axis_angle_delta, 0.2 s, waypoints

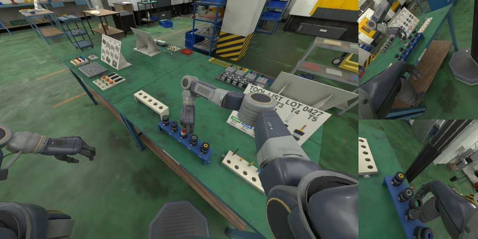R 491 -98 179, 0 0 -100, -98 18 0, 34, tips 15 23 124, 24 71 125, 6 72 125, -10 43 56, -22 42 51. L 341 374 225, 0 0 -100, -25 97 0, 40, tips 15 -19 124, 24 -74 125, 7 -74 125, -10 -40 66, -21 -39 60. Base. Camera 112 -5 712, 64 -6 -77, -9 -100 0

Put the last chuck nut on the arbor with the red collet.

right position: 1.2 2.7 -0.6; rotation: -0.02 -0.06 1.00 7.5; gripper: 1.9; thumb: 0.2 2.6 -0.8; index: -0.2 -1.3 -0.3; middle: 0.0 -1.3 -0.5; ring: 0.0 0.0 0.0; little: 0.1 -0.1 0.1
left position: 0.0 0.0 0.0; gripper: 4.0; thumb: 0.0 0.0 0.0; index: 0.0 0.0 0.0; middle: 0.0 0.0 0.0; ring: 0.0 0.0 0.0; little: 0.0 0.0 0.0
base: 0.0 0.0 0.0
